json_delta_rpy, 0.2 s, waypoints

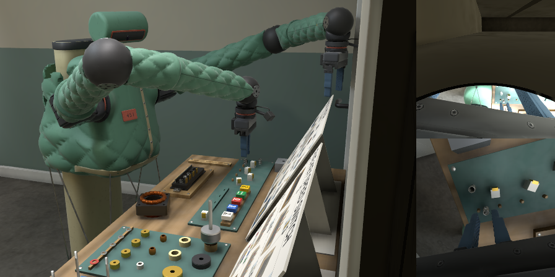R 645 -24 42, 0 0 -100, 23 -97 0, 22. L 881 126 247, 0 0 -100, 0 -100 0, 110. Camera 1259 -1222 491, -51 81 -29, 85 53 -1

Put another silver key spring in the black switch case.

{"right": {"position": {"x": 0.7, "y": 0.4, "z": -2.2}, "rotation": {"roll": 0.0, "pitch": 0.0, "yaw": -0.1}}, "left": {"position": {"x": 0.3, "y": 0.5, "z": -0.4}, "rotation": {"roll": -0.1, "pitch": 0.0, "yaw": -0.1}}}
